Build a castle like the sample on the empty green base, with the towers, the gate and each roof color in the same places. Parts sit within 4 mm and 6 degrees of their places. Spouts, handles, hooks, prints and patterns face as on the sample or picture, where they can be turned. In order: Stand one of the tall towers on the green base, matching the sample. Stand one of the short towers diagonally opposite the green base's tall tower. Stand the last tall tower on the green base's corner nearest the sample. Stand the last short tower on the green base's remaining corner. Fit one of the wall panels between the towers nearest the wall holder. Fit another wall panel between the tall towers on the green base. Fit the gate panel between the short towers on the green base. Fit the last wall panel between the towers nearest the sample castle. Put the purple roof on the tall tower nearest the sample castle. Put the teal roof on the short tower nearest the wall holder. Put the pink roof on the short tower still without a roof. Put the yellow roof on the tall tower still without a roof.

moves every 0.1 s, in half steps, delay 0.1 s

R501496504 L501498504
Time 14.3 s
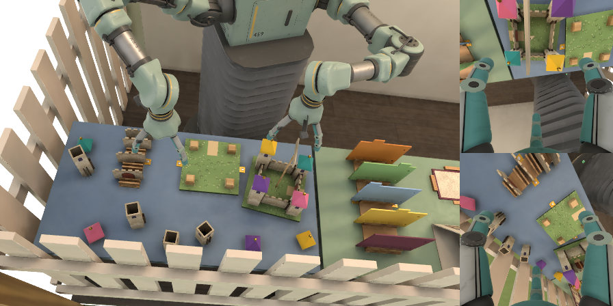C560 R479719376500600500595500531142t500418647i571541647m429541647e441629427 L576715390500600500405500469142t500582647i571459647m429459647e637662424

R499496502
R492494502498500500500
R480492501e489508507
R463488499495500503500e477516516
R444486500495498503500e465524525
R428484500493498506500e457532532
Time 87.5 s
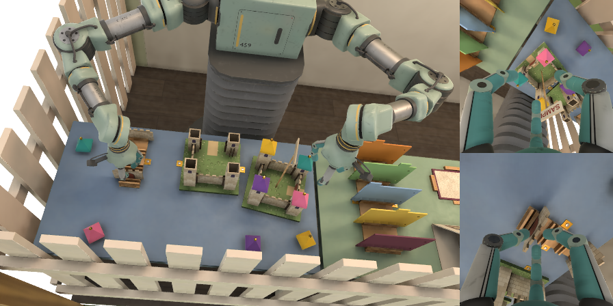C560 R447764376500600500499500600027t500478646i518511646m482511647e414690437 L593710357500600500457500410068t500542647i536479647m464479647e650664395

R500508502t500504500i496498500m504497500
Rt500504500i496498500m505497500
Rt500504500i496498500
Rt500504500i496497500m505497500
Rt500504500i496497500m505497500
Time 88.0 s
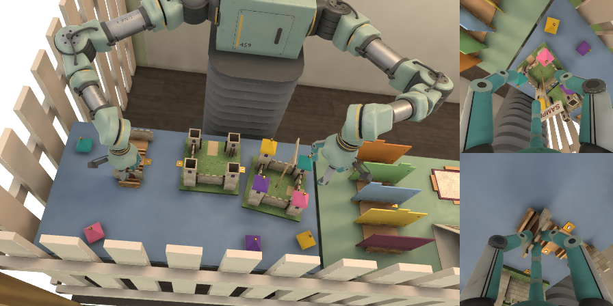C560 R447766376500600500500500600014t500485646i513508647m488507647e414691436 L593710357500600500457500410068t500542647i536479647m464479647e650664395

Rt500504500i496497500m505497500
Rt500499500i495497500m501500499
Ri495497500
R502496501i494497499
R502486501t500505498i496497497m505497498
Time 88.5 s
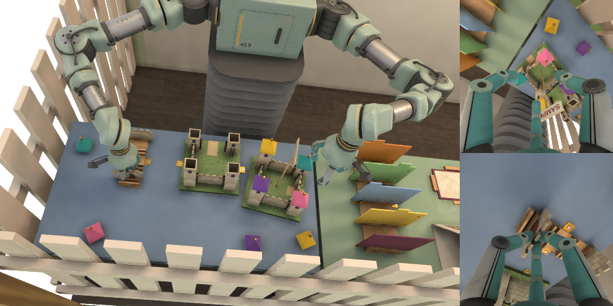C560 R447766376500600500500500600007t500486647i508505648m491505647e414691436 L593710357500600500457500410068t500542647i536479647m464479647e650664395

R502470501t500509497i493496495m509494496
R503444503t500510496i492495494m511493495
R505424505
R526416514498504500500
R552422526498508500500
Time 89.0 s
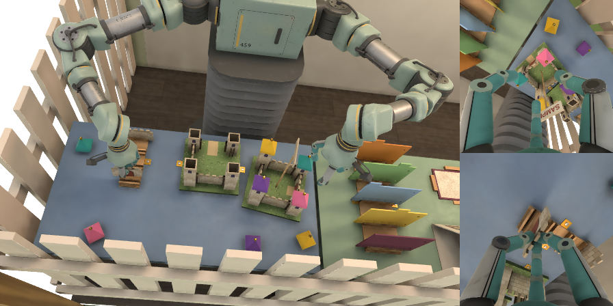C560 R447760376500600500500500600002t500488647i506504646m494504646e413688437 L593710357500600500457500410068t500542647i536479647m464479647e650664395

R587432540498516500500
R610442550500522500500
R628450556500530500500
R633458561500534500500
R636462562498536500500
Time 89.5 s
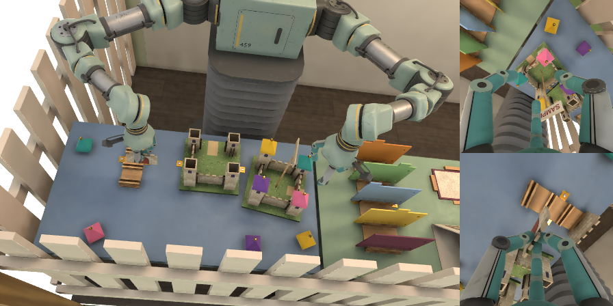C560 R463747383499600499510501599002t500488647i506504646m494504646e414685434 L593710357500600500457500410068t500542647i536479647m464479647e650664395

R636464564498536500500
R638466564498536500500
R636468564498538500500i493494495m509494494
R638470564498538500500
R636472562498536500500
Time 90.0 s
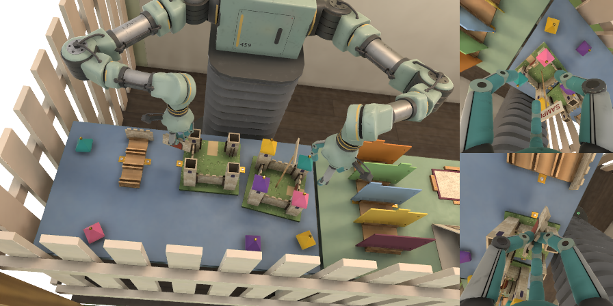C560 R490740395498600498535503594002t500488647i506504646m494504646e425686419 L593710357500600500457500410068t500542647i536479647m464479647e650664395

R629476560498532500500
R615482555500526498500
R588500544
R557522531500510498500
R529546515500504500500
